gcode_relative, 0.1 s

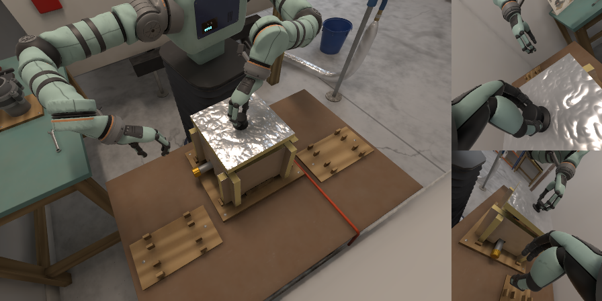R 392 -445 241, 0 0 -100, 45 89 0, 36, tips 12 15 105, 18 64 105, 3 64 105. L 457 -203 259, 0 0 -100, -25 97 0, 29, tips 14 -20 105, 18 -62 106, 3 -62 107. Base. Camera 800 -486 725, -49 32 -81, 62 79 -6

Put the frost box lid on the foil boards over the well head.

T1 G91 G1 X0.0 Y0.0 Z0.0 A0.0 B0.0 C0.0 S36.2
T2 G91 G1 X0.2 Y1.0 Z-4.0 A0.0 B-0.5 C-0.5 S14.3
